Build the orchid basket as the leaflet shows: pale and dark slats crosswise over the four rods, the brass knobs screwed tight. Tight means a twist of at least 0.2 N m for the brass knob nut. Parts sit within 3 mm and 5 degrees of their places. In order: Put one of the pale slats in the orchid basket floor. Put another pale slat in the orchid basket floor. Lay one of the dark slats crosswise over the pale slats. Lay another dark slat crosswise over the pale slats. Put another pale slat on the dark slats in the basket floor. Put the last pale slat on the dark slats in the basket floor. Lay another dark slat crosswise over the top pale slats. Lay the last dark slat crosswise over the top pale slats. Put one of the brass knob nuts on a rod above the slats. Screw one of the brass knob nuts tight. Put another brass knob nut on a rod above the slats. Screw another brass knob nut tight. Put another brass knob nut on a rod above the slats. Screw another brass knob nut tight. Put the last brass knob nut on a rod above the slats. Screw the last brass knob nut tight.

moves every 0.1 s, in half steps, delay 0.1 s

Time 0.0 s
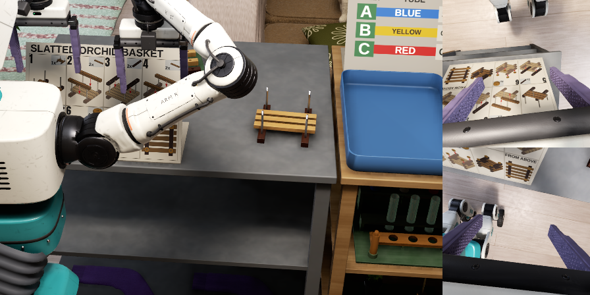C537 R462731617500600500600500498128e505683559 L398729637500600500400500503128e325675621

hold
R500494500 L500494500
R500482500e500482500 L500482500e500482500
R500466500e500464500 L500466500e500464500
R500454500e500454500 L500452500e500456500
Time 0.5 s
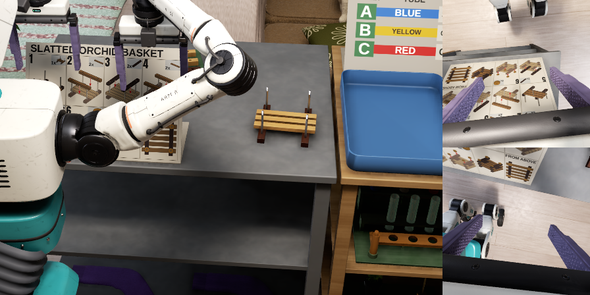C537 R462728617500600500600500498128e505682559 L398726637500600500400500503128e326673621

R500450500e498454499 L500450500e501456498
R500454500e498456499 L500454500e501458498
R500458500e500460500 L500460500e500460500
R500460500e500460500 L500460500e500460500
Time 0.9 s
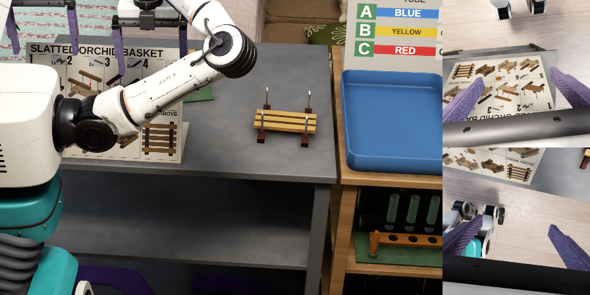C537 R462718617500600500600500498128e505672559 L398715637500600500400500503128e326664621

R500468500e502464501 L500468500e499462502
R500482500e504476501 L500482500e497472503
hold
hold
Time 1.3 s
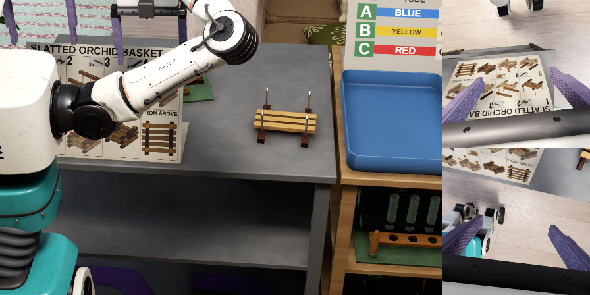C537 R462712617500600500600500498128e505664559 L398710637500600500400500503128e326656621

hold
hold
hold
B499500497
B498500490
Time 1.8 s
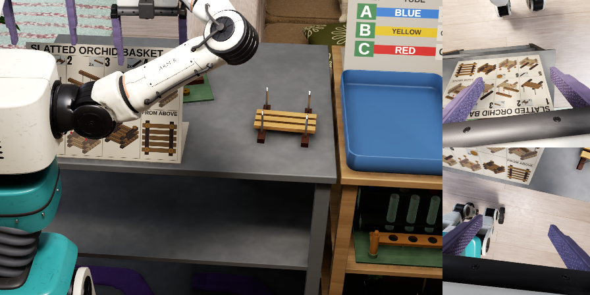C537 R462712617500600500600500498128e505664559 L398710637500600500400500503128e325656621

B497500481
B496500472
B494500464
R501500498 B492500456
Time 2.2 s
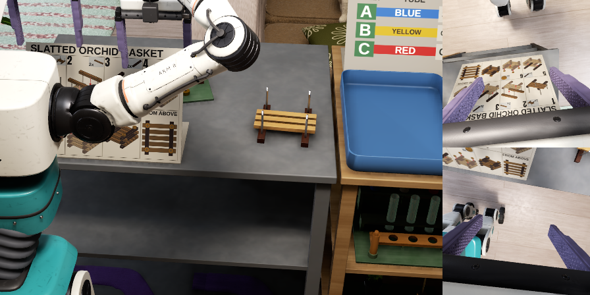C537 R465712612500600500600500492128e506664551 L402710635500600500400500508128e329656623

B490501448
B490501441
R501500498 L501500498 B489501436
B488500431
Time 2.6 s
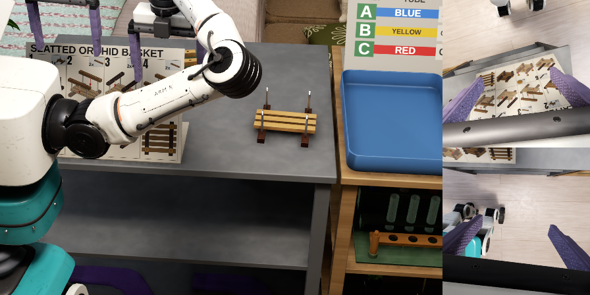C537 R474712593500600500597500477128e505665528 L415710626500600500403500523128e341656625

L503500499 B487501426
B486501422
B486501420
B486501419
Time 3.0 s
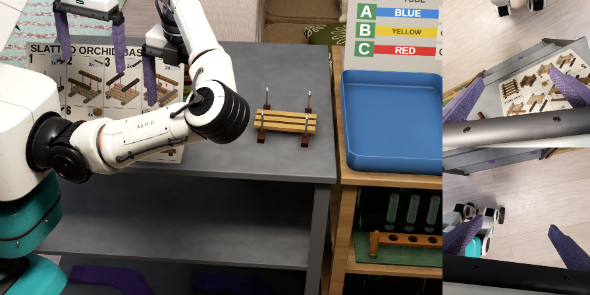C537 R481713565500600500590500456128e497665494 L432710610500600500410500544128e359656625

B486501419
B486501419
B486501421
B487501423
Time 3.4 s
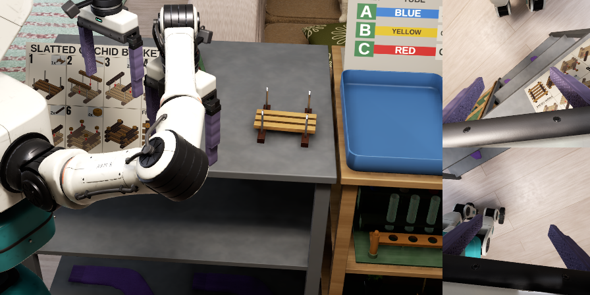C537 R482713533500600500576500436128e480665460 L445710589500600500424500565128e378656621

B487501427
B488501431
B489501437
B490501443
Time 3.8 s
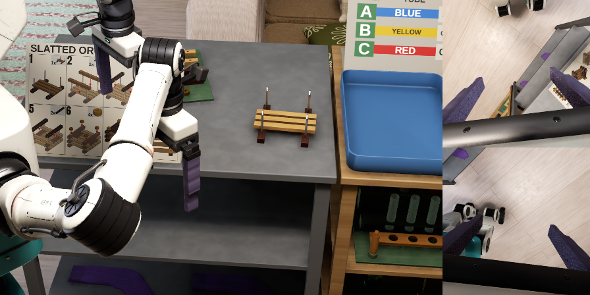C537 R475712504500600501560500420128e457665434 L452710567500600500440500580128e394656614

B491500450
L499500502 B493500458
B495500466
R501500503 B496500474
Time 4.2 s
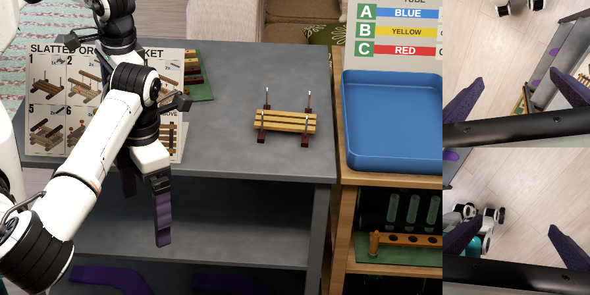C537 R467712486500600501547500412128e438665419 L453710551500600500453500588128e404656607

B497500482
R501500503 L499500502 B498500491
hold
hold
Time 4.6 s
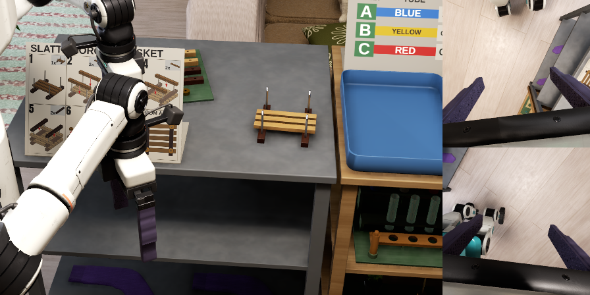C537 R464712479500600500542500409128e431664415 L453710546500600500459500591128e408656604

R500500500
hold
hold
hold
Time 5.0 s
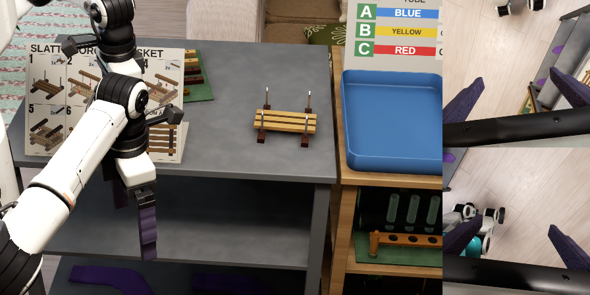C537 R464712480500600500542500409128e431664415 L454710546500600500458500591128e407656604

hold
B503500500
B511500501
B521500501
B531500501
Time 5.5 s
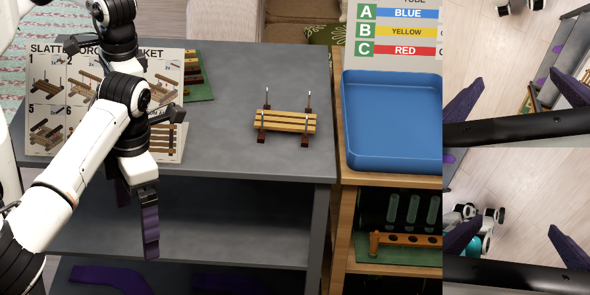C537 R468712482500600500542500409128e435664417 L457710548500600500458500591128e411656606

B540500502
B548500502
B554500502
B559500503
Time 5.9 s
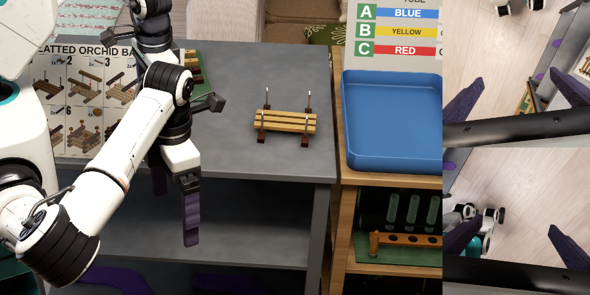C537 R483712489500600500542500409128e448664423 L473710555500600500458500591128e424656612

B564500503
B567500503
B568500503
B567501503
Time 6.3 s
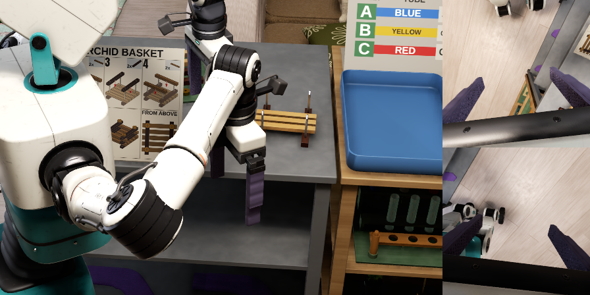C537 R510712502500600500543500410128e474664435 L498710568500600500457500590128e448656624

B566501503
B563500503
B558500503
B552500502
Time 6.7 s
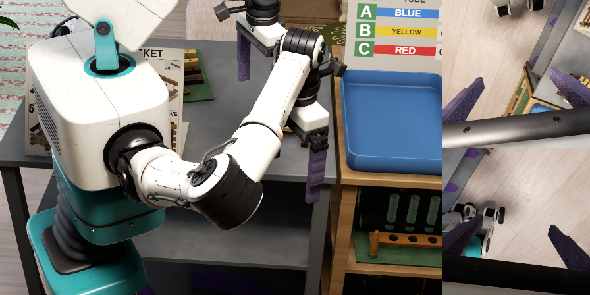C537 R536712516500600500544500410128e501664449 L524710582500600500456500590128e473656637

B545500502
B537500502
B528500501
B519500500
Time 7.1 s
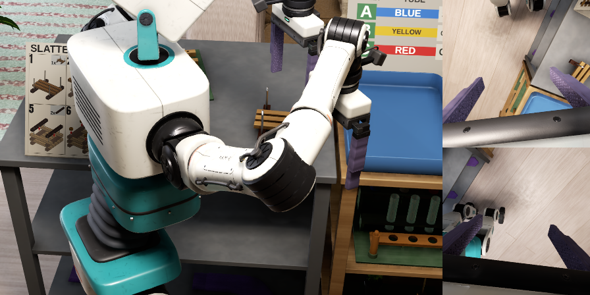C537 R553713524500600500545500411128e520664458 L540710590500600500456500590128e491656646

B509500500
hold
hold
L495506515500494500460
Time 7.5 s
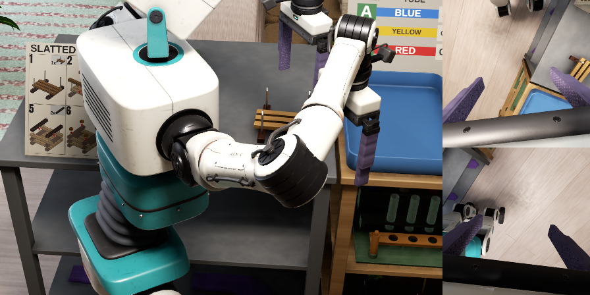C537 R555712526500600500545500411128e525664460 L543710592500600500456500590128e495656648

L494516534500486500460
L489526558500474500460
L483532575500466500500
L481536582500464500460
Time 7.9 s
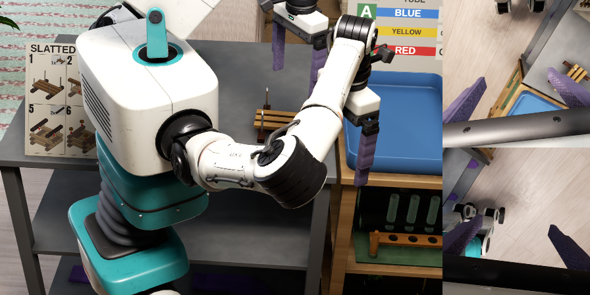C537 R556712526500600500545500411128e525664460 L541714601500600500443500582109e493656655

L481538582500464500460e460508564
L482538583500464500460e457508559
L482536583500462500471e458512557
L482536583501462503500e459516555
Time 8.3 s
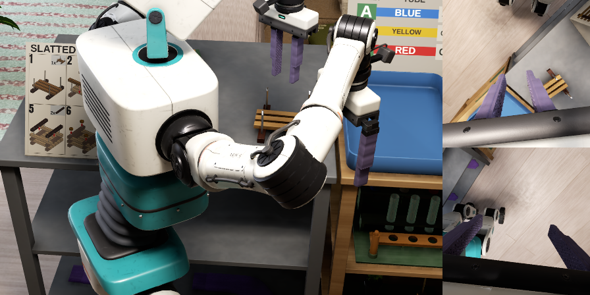C537 R556712526500600500545500411128e525665460 L537722619501600500423501564031e484659670

L481538582501464503500e458518551
L481538582502464501500e454518549
L481536582500462500500e454520545
L482536583500462500500e453522542
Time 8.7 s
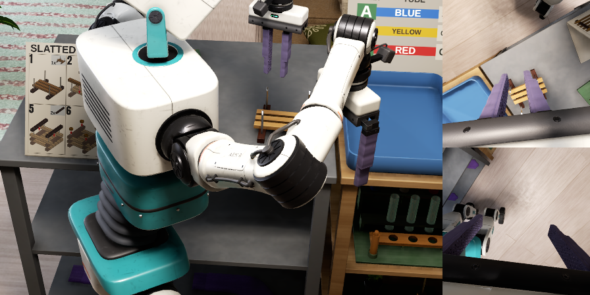C537 R556712526500600500545500411128e525664460 L533731637500600500408500539030e475663682

L482536583500464500500e454524539
L478536584502464501500e453524536
L476536583502464501500e452524533
L474536582502464501500e453524530
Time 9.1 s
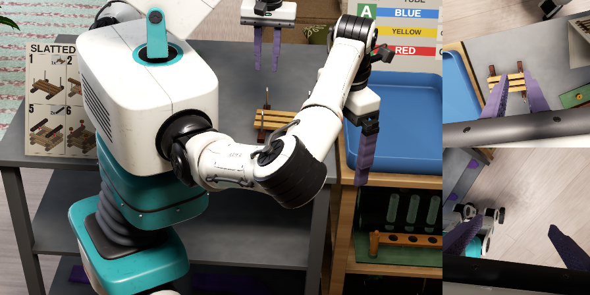C537 R556712526500600500545500411128e525664460 L529739655500600500401500512030e464668690

L474534582500464500500e452526527
L472532581500462500500e451526525
L470532581502462501500
L469532580502464501500
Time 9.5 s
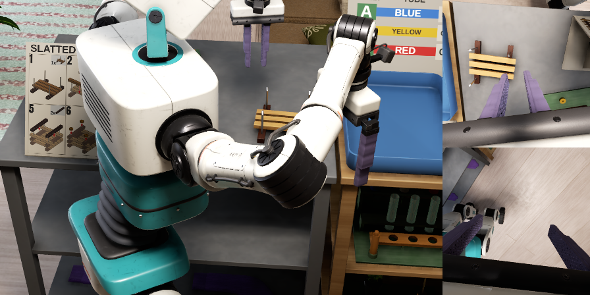C537 R556712526500600500545500411128e525664460 L523746673500600500401500484030e453674697

L466532581500464500500
L464530581500462500500
L461530577502462501500
L459528577502464501500
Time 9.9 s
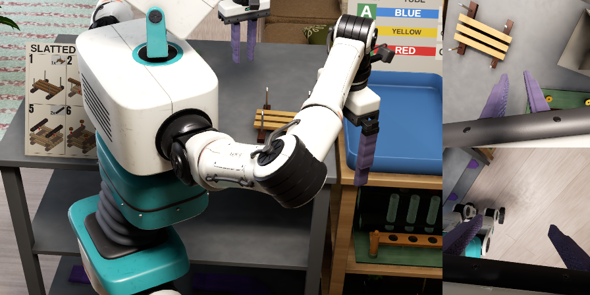C537 R556712526500600500545500411128e525664460 L515753691500600499410500457030e442681701

L457526578502464501500
L455526577502464501500
L453526576500462500500
L449524575500462500500
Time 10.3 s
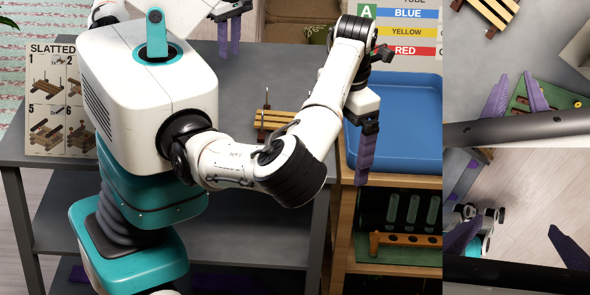C537 R556712526500600500545500411128e525664460 L506759708500600500425500434030e432687702

L448522573502464501500
L446520572502464501500
L444520571502464501500
L440518570502464501500
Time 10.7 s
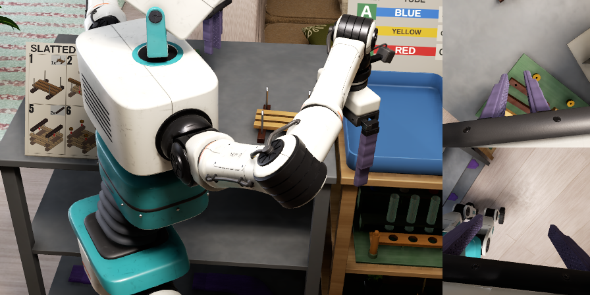C537 R556712526500600500545500411128e525664460 L492764725500600500449500414030e421695702

L441518568502462501500
L441518568500462500500
L442518570500464500500
L440518570502464501500
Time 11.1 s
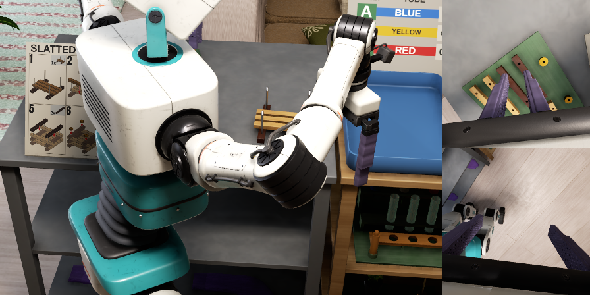C537 R556712526500600500545500411128e525664460 L479768741500600499476499403030e416699701

L441520568502464501500
L444528567502462501500
L448538562502464501500
L459550549502468501500
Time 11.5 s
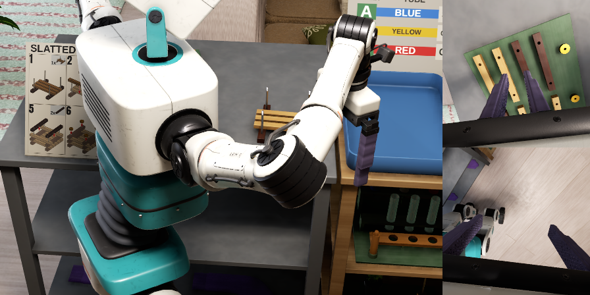C537 R556712526500600500545500411128e525664460 L468773753500600500500500400030e415700701

L473554533502474501500
L488544517502486501500
L496530505500496500500
hold
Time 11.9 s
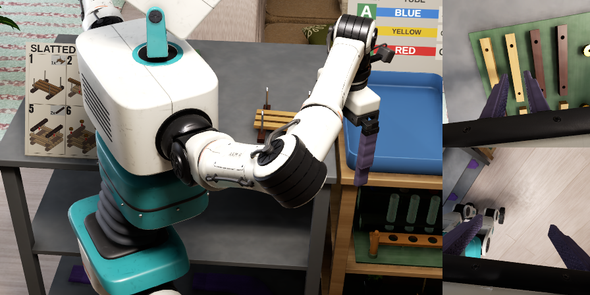C537 R556712526500600500545500411128e525664460 L463783759500600500516500401030e418701702

L500504500
hold
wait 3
L502500501
hold
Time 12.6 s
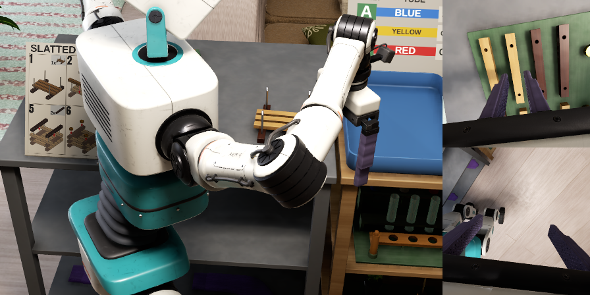C537 R556712526500600500545500411128e525664460 L463785759500600500516500401030e418701702

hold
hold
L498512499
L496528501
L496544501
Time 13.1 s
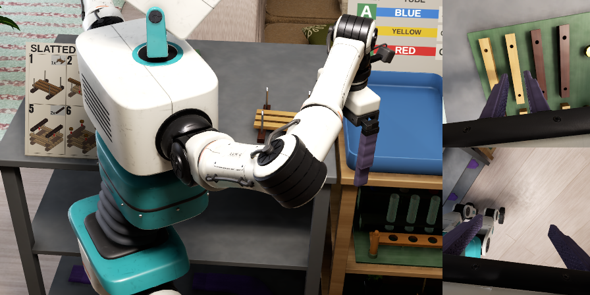C537 R556712526500600500545500411128e525664460 L463786759500600500516500401030e419701702

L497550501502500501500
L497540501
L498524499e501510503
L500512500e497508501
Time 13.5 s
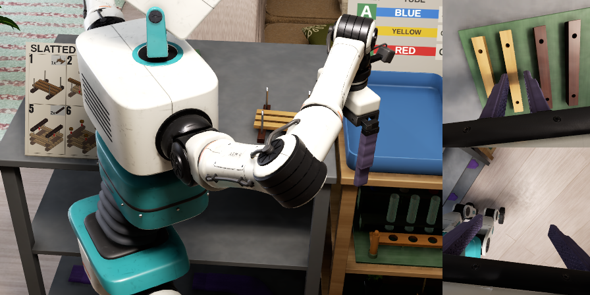C537 R556712526500600500545500411128e525664460 L463795760499600500516501401030e421703702

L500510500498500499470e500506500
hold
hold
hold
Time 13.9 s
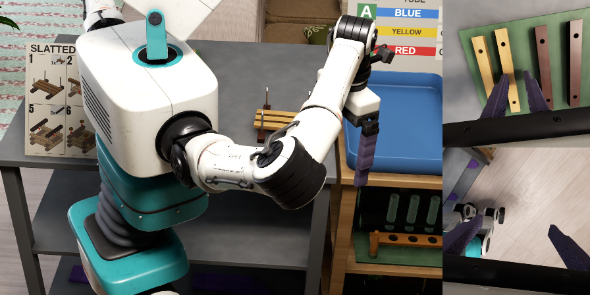C537 R556713526500600500545500411128e524665460 L463795760500600501516501401020e421704702

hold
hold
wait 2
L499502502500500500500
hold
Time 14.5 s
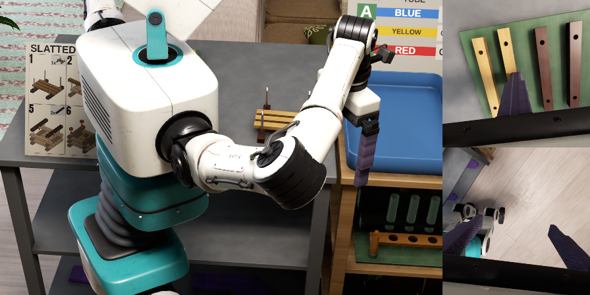C537 R556713526500600500545500411128e524665460 L463795760500600501516501401000e421704702

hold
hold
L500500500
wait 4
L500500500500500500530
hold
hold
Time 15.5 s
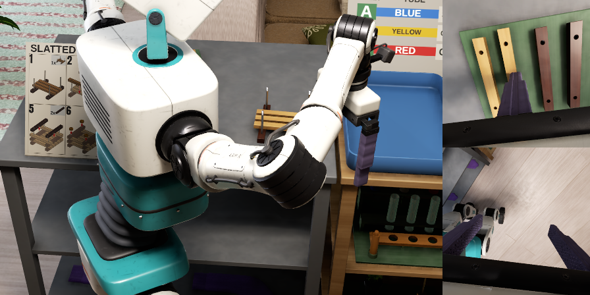C537 R556712526500600500545500411128e524665460 L463795760500600501516501401000e421704702

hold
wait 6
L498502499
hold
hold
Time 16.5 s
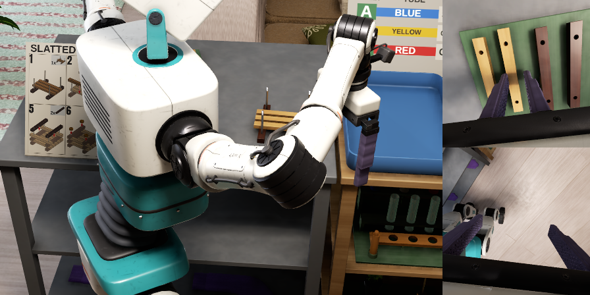C537 R556712526500600500545500411128e524665460 L463795760500600501516501401030e420704702

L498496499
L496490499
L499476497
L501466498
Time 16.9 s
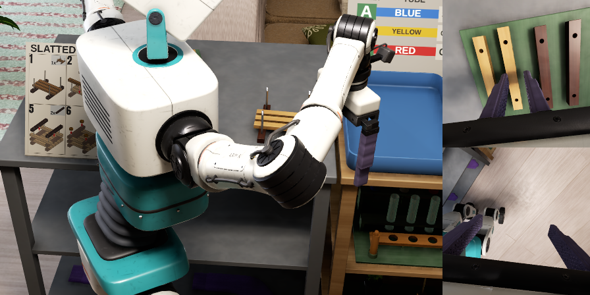C537 R556712526500600500545500411128e524665460 L462793760500600501516501401030e420704702

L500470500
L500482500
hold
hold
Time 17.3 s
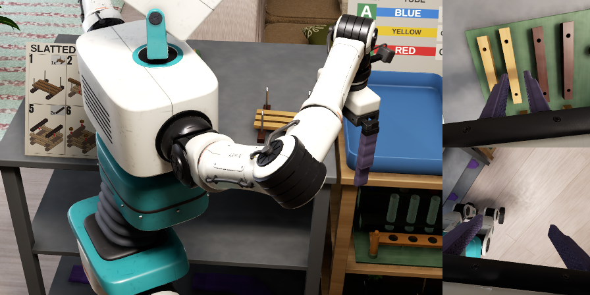C537 R556712526500600500545500411128e524665460 L463788760500600501516501401030e417703701

hold
L504508506
L508516514
L508528514500498500500
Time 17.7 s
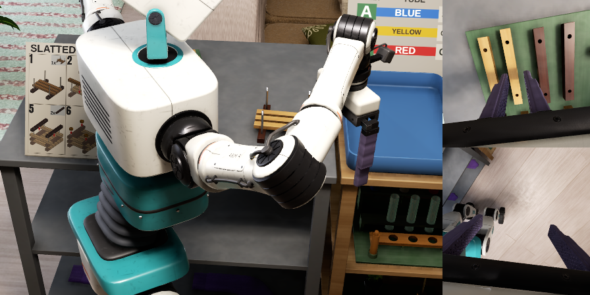C537 R556712526500600500545500411128e524665460 L463789760500600501516501401030e419703702

L505538508
L503532503500498500500
L499520502
L500508500500500500500
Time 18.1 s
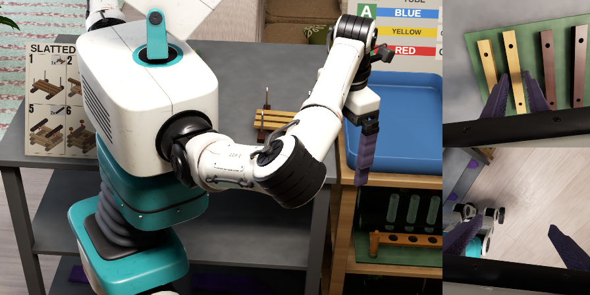C537 R556712526500600500545500411128e524665460 L464796762500600500517500401030e424704703

L500502500
hold
L500500500500500500470
hold
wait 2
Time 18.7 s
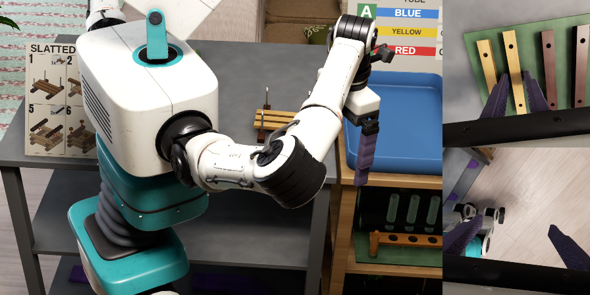C537 R556712526500600500545500411128e524665460 L464796762500600500517500401030e425704703

hold
hold
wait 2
L500484500
L500464500
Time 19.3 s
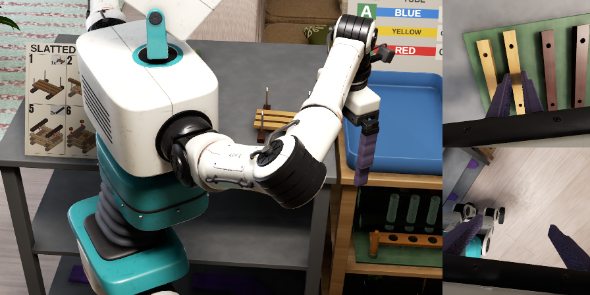C537 R556712526500600500545500411128e524665460 L464796762500600500517500401019e425704703

L503436499500502500500
L508414495500506500500
L525408479500508500500
L543418465497508501500
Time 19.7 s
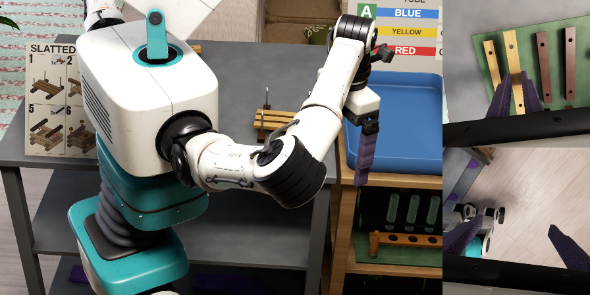C537 R556712526500600500545500411128e524665460 L465783762500600501515501401019e420702702

L561444450497508501500
L576472438499508502500
L582490434500508500500e524484504
L584498433498508499500
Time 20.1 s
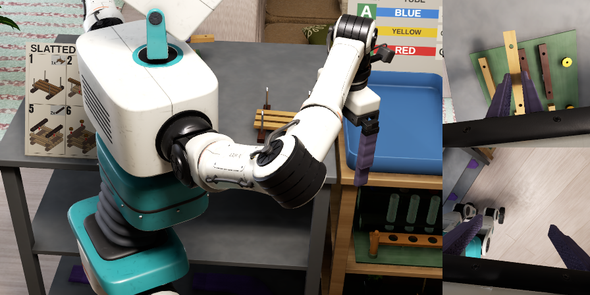C537 R556712526500600500545500411128e524665460 L477771751499600501509501400019e421700702

L584498433498508499500
L582500432498508499500
L582500432499508497500
L584500433501508498500e551482501
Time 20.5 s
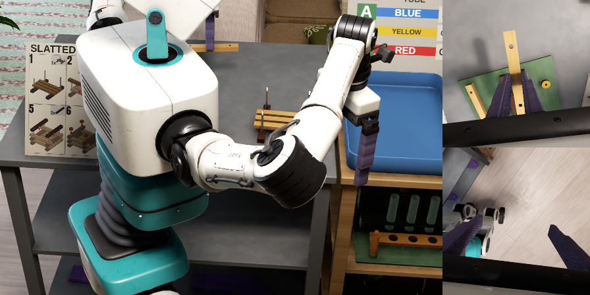C537 R556712526500600500545500411128e525665460 L495770737499600500503500400019e429696703

L584500433500508500500
L584500433498508499500
L582500432498508499500
L582500434501508498500
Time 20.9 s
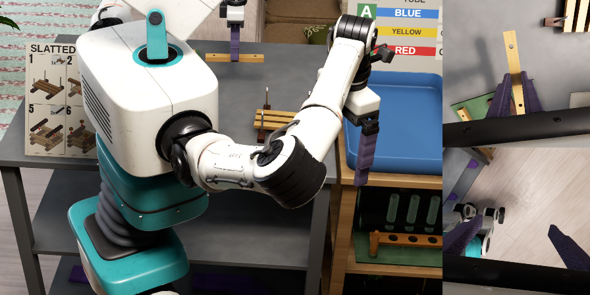C537 R556712526500600500545500411128e524665460 L514770722499600500497500400019e442693703

L584500433501510498500
L584500433498510499500e575488481
L582500434498508499500
L578502437500506500500
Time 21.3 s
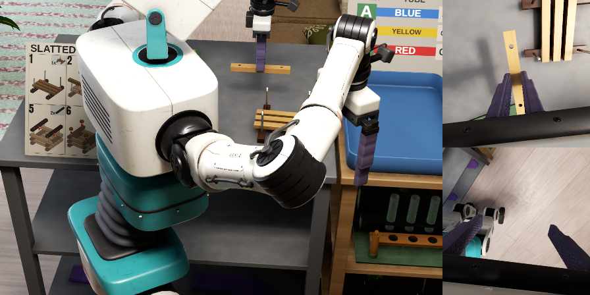C537 R556712526500600500545500411128e524665460 L532770707499600500490500401019e458691700

L569506444501506498500
L554510456501506498500
L534514472
L518514485
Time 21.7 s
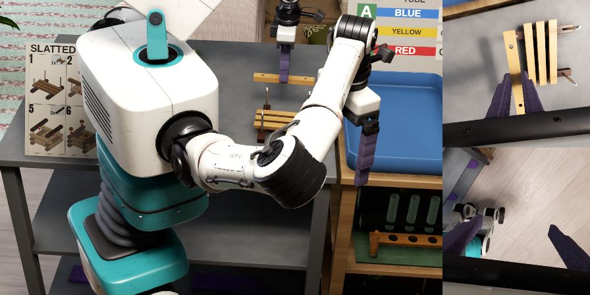C537 R556712526500600500545500411128e524665460 L547772695499600500485500401019e473691695

L508510496
L503504499
L500500500
hold
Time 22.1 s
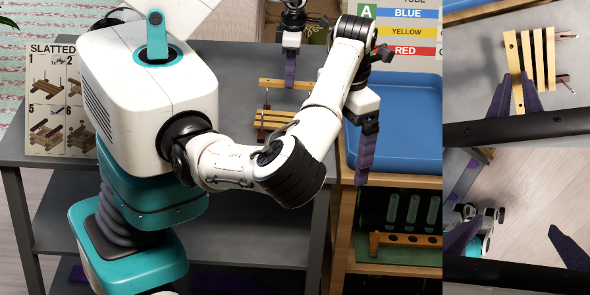C537 R556712526500600500545500411128e524665460 L549774693500600500485500401019e476692694

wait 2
L498502499
L498506499
L498510499
L498510499
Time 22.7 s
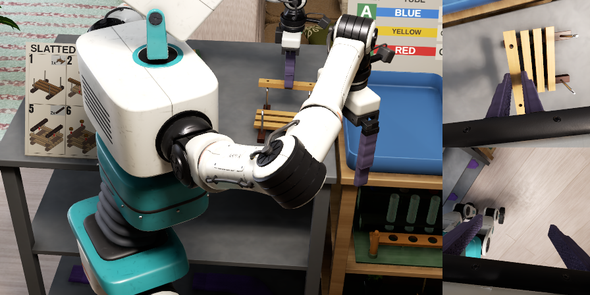C537 R556712526500600500545500411128e524665460 L549775693500600500485500401019e475693694

L498510499
L500510500
L500512500
L501512498
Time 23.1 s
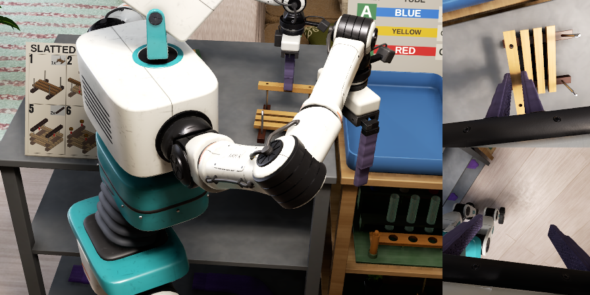C537 R556712526500600500545500411128e524665460 L549777693500600500485500401019e475694694

L500512500
L500510500
L500508500
hold
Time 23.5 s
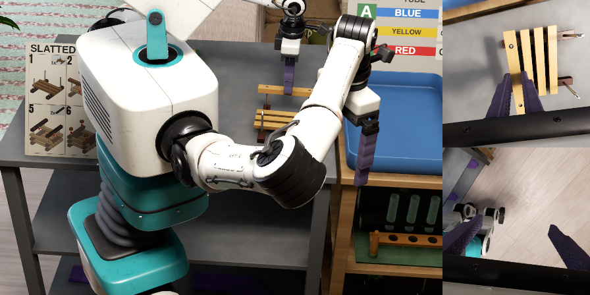C537 R556712526500600500545500411128e524665460 L549779693500600500485500401019e476695694

hold
hold
L500510500
L500522500
L500534500
